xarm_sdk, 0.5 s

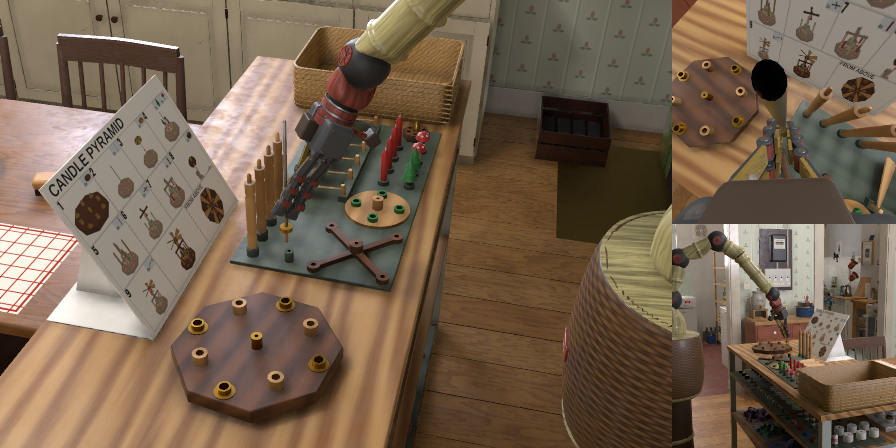R 693 -63 146, 41 24 -88, 51 -86 1, 5. Base. Camera 365 1044 907, 18 -80 -57, -97 -23 2
arm.set_servo_cartesian([693.5, -62.7, 146.4, 179.7, -28.1, 31.0])
arm.set_gripper_position(30)
base.move(0.0, 0.0, 0.0)

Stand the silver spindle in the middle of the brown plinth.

arm.set_servo_cartesian([681.4, 70.0, 171.4, 179.9, -28.0, 42.8])
arm.set_gripper_position(0)
base.move(-0.1, 0.0, 0.0)
